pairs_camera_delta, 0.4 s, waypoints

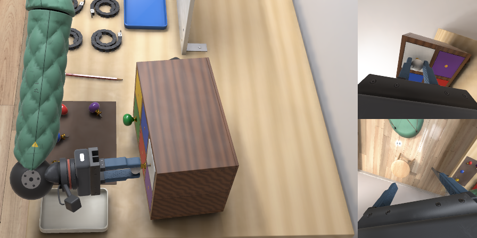R -664 -153 1061, -11 60 80, 78 -44 43, 110. L -93 103 1238, 98 -8 19, -10 62 77, 29. Camera 1222, 10 -60 -80

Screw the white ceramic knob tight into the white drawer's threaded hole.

R: position x=+0 y=+0 z=+0 rotation rx=+0.0 ry=+0.1 rz=+0.0 | L: position x=+1 y=-3 z=+0 rotation rx=-52.9 ry=+4.1 rz=-10.1 grip=+14
